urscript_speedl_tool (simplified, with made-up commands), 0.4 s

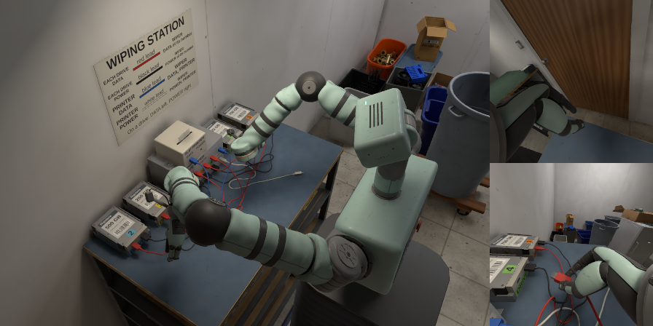R 20 1015 1077, -31 81 51, 85 -1 53, 4, tips 14 27 104, 13 49 105, 5 38 53. L -209 940 574, -33 94 -11, -29 1 96, 8, tips 13 -25 105, 13 -54 105, 5 -36 63. Base. Camera 1132, 0 71 70, 100 0 0

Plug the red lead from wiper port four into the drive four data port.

right: speedl(in_tool([0.083, 0.036, 0.195, 0.58, 0.04, -0.78]), a=5)
right: rq_move(255)
right: set_thumb([0.000, 0.000, 0.000])
right: set_index([0.000, 0.002, 0.002])
right: set_middle([0.000, 0.000, 0.000])
left: speedl(in_tool([-0.001, 0.000, -0.001, 0.00, 0.00, 0.00]), a=5)
left: rq_move(230)
left: set_thumb([0.000, 0.000, 0.000])
left: set_index([0.000, 0.000, 0.000])
left: set_middle([0.000, 0.000, 0.000])
set_base([0.000, 0.000, 0.000])
